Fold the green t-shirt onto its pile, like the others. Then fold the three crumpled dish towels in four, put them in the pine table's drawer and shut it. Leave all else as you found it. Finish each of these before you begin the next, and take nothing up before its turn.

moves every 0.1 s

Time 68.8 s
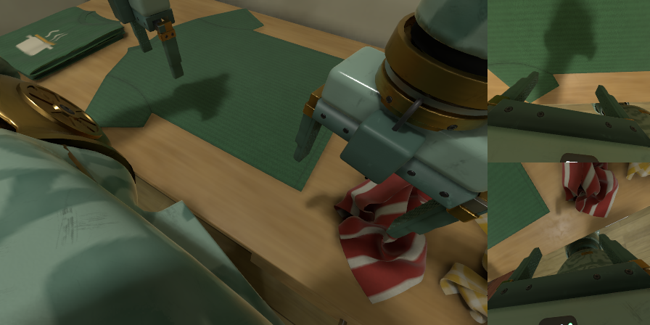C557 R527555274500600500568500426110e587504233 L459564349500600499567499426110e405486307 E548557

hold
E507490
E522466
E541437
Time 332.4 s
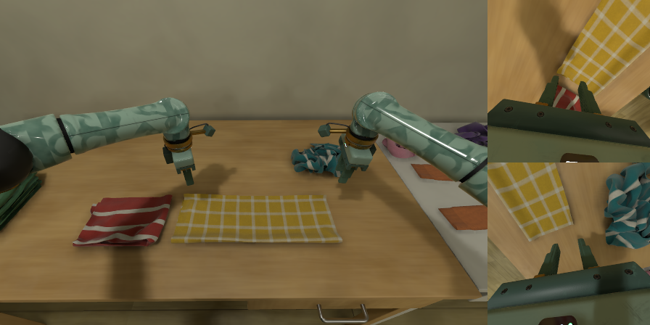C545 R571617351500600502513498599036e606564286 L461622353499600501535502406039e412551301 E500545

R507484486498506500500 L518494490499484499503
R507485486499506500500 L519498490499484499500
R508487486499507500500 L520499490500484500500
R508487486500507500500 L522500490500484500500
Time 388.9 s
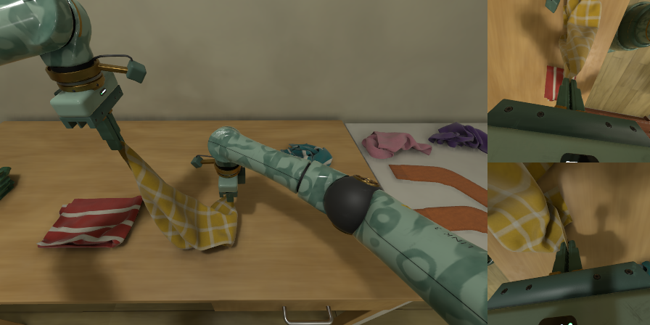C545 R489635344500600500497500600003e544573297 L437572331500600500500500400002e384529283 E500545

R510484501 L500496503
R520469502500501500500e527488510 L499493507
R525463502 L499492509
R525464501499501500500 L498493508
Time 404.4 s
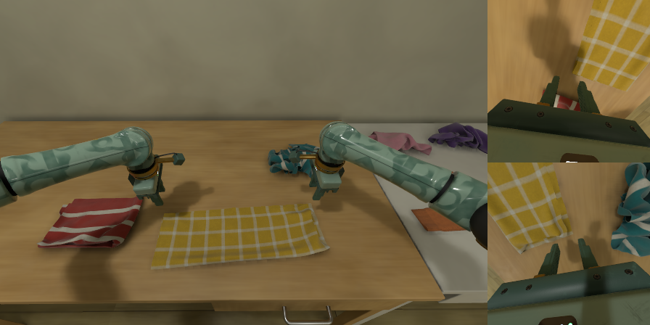C545 R553630346500600508499492600036e600572287 L440631343499600508515508401036e391560287 E500545

R509473491496507500500 L518480494495482499503
R510474490496507501500 L519481494496483499500
R509476490496507501500 L520484494497483499500
R510478491496507500500 L521487494497483499500
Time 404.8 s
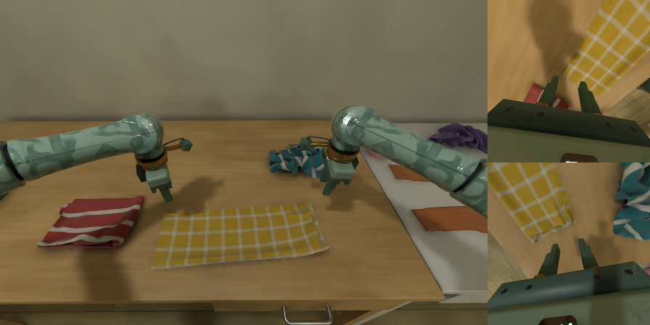C545 R557619342500600503509497600036e605566286 L448623340499600503540503408039e394556291 E500545

R510480491497508500500 L522490495498483499500
R510483491498508500500 L523494496499483499500
R510485491499507500500 L524498496499483499503
R510487490499507500500 L525499496500484500500
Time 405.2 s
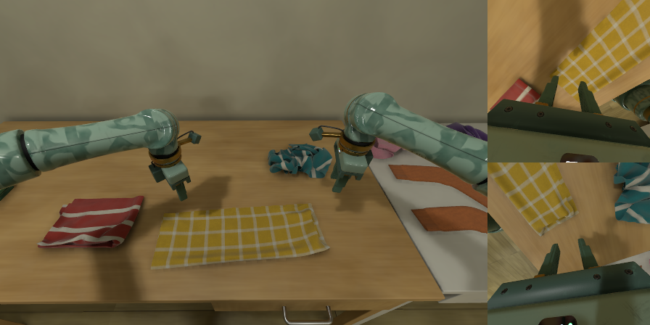C545 R562611339500600500520500598036e610561284 L458620338500600500562500421042e400554295 E500545

R511487491500508500500 L526500496500484500500
R511488491500508500500 L527500495500484500500
R511488491500508500500 L527501495500484500500
R511488490500508500500 L528501496500484500500
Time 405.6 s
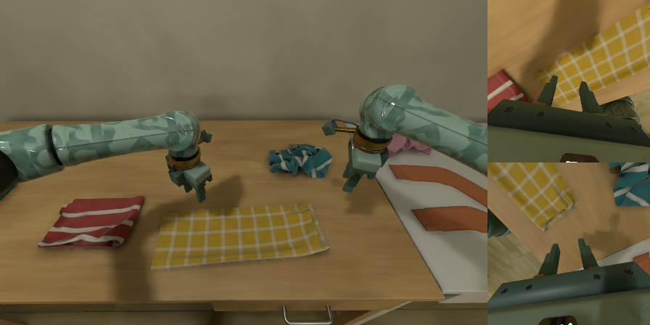C545 R566606335500600501531499595036e615557281 L469621336500600500579500438042e408553299 E500545

R511489490499508500500 L529501497500484499504
R512490491499508500500 L530502496501484499500
R512490491500508500500 L531504496501484500503
R512491490500508500500 L532505496500484500500
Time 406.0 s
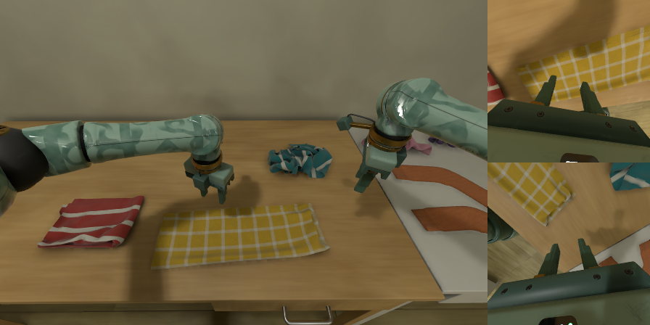C545 R571602331500600500542500591036e619553277 L482622335500600500591500459047e418553303 E500545

R513492489500508500500 L534505496500484500500
R513493490500508500500 L534507496500484500500
R513493490500508500500 L535508497501485499504
R513494489499508500500 L536510496501485499500
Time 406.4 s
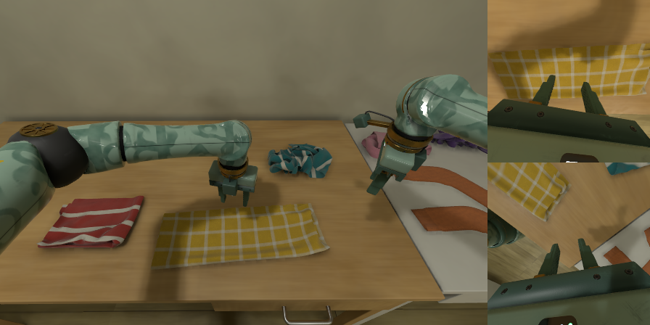C545 R577599327500600501553499585036e624551272 L496625333500600500598500481051e431554305 E500545

R513495489499509500500 L537511496500485500500
R514497490500509500500 L538513497500485500500
R513498491500508500500 L536513497501486499500
R508499494 L523509497501491499500
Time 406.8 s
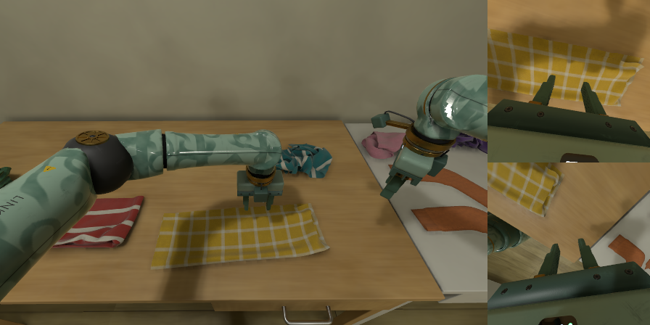C545 R582598322500600500563500577036e627549266 L512631332500600500600500504051e447557305 E500545

R502499497500502500500
hold
hold
hold
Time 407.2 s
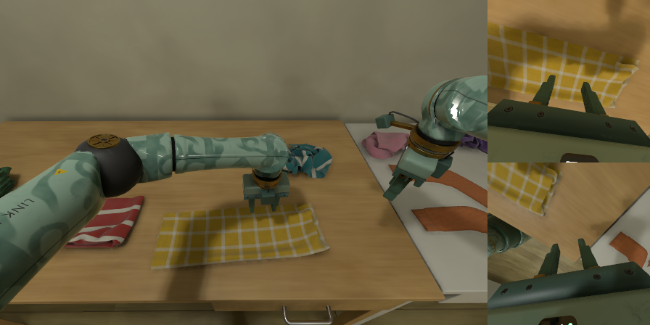C545 R583598322500600500565500576036e628549265 L514631331500600500600500507051e449558304 E500545

hold
B500497500
B500490500
B501479500
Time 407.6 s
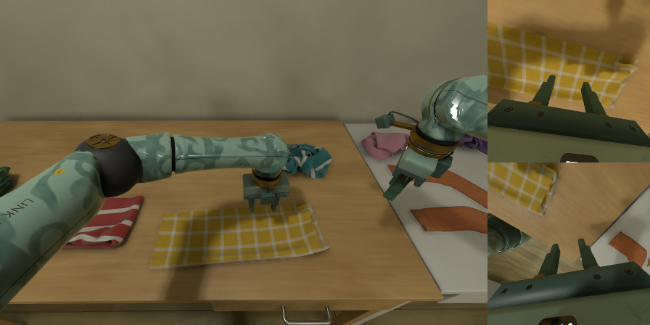C545 R583597322501600500565500576036e629549265 L515631332501600500600499506051e450558304 E500545

B501468500
L503500500 B501460500
B501456500
B501454501
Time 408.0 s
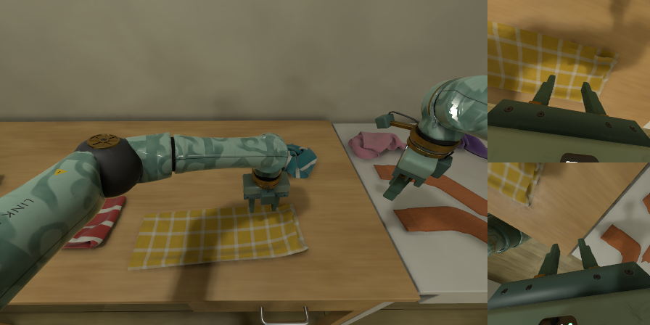C545 R583598322500600500565500576036e628549265 L514631332500600500600500506051e449558304 E500545

B501455501
B501459500
B501466500
B501476500
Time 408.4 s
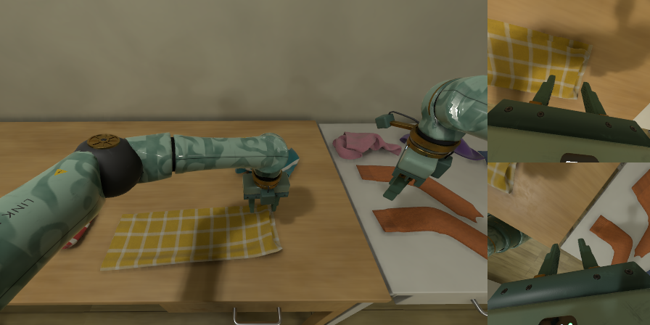C545 R583598322500600500565500576036e627549265 L514631332500600500600500506051e448558304 E500545

B500488500
hold
hold
hold
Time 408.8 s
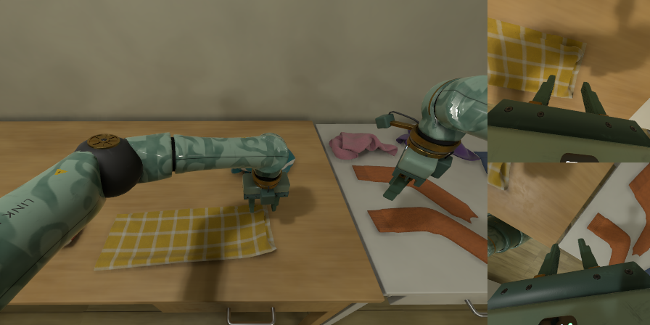C545 R583597322500600500565500576036e628549265 L514631332500600500600500506051e449558304 E500545

hold
hold
hold
L502513500
